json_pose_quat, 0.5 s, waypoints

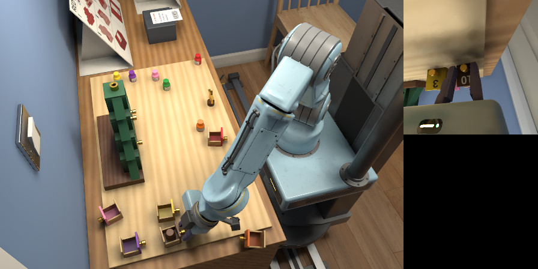R 502 285 834, 48 1 -88, -3 100 0, 26. Camera 552 618 1678, -16 -59 -79, -97 25 0
{"arm": {"position": [0.502, 0.285, 0.834], "rotation": [0.246, -0.013, 0.969, 0.002], "gripper": 0.026}}

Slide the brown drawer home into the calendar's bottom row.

{"arm": {"position": [0.502, 0.280, 0.831], "rotation": [0.247, -0.013, 0.969, 0.003], "gripper": 0.016}}
